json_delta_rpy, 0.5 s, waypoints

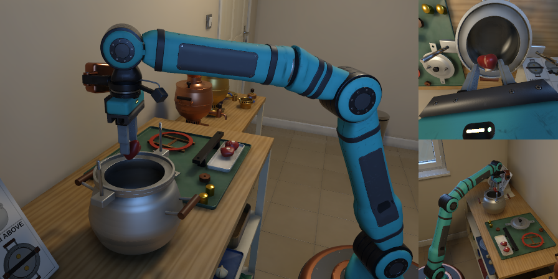R 768 340 249, 0 0 -100, -13 99 0, 41. Camera 414 994 601, 22 -88 -42, -97 -26 4

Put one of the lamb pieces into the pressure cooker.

{"arm": {"position": {"x": -19.4, "y": 13.7, "z": -60.6}, "grip": 0.36}}
